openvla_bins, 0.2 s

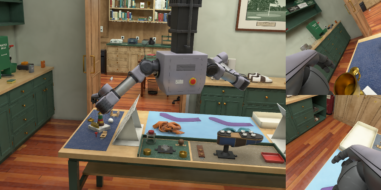R 670 -141 2509, -36 74 56, 93 28 23, 63, tips 15 -7 124, 25 99 126, 5 44 74, -11 40 66, -27 38 59. L -349 82 2264, -18 88 45, 61 46 -65, 90, tips 15 6 124, 25 -99 125, 5 -99 125, -11 -40 66, -27 -37 59. Base. Camera 906, 3 -96 -27

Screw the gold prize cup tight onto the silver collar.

128 128 128 128 128 128 167 128 128 128 128 128 128 128 128 128 128 128 128 128 128 128 139 128 132 121 129 124 239 128 128 128 128 128 128 128 128 128 128 128 128 128 128 128 128 128 128
